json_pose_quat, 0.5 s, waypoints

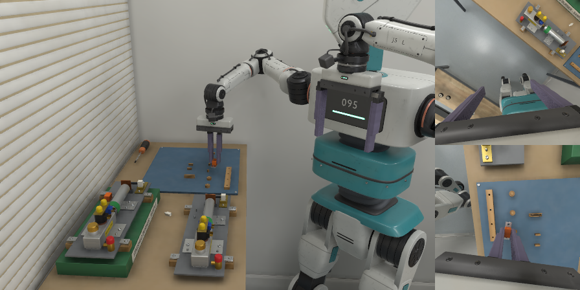R 228 -483 61, 0 0 -100, 57 -82 0, 17. L 290 78 324, 0 0 -100, 0 -100 0, 128. Base. Camera 1098 562 664, -60 -71 -37, -76 65 0
{"right": {"position": [0.228, -0.483, 0.061], "rotation": [0.001, 0.955, 0.297, 0.001], "gripper": 0.017}, "left": {"position": [0.290, 0.078, 0.324], "rotation": [0.000, -1.000, 0.000, 0.000], "gripper": 0.128}, "base": [0.000, 0.000, 0.000]}

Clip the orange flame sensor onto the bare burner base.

{"right": {"position": [0.384, -0.356, 0.096], "rotation": [0.002, 0.934, 0.358, 0.002], "gripper": 0.000}, "left": {"position": [0.291, 0.078, 0.324]}}
